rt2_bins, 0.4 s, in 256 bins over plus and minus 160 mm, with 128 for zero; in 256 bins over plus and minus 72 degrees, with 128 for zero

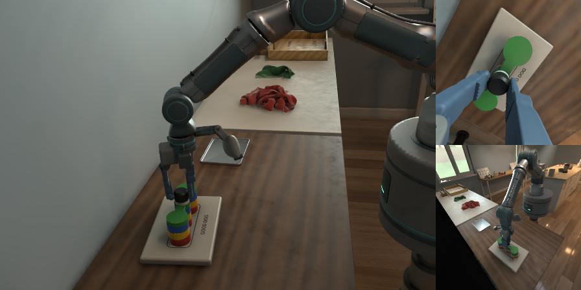R 658 267 123, 0 0 -100, -87 -50 0, 37. Base. Camera 233 1086 725, 33 -83 -45, -94 -35 -6

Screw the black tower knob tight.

0 128 132 129 128 128 105 183 128 128 128
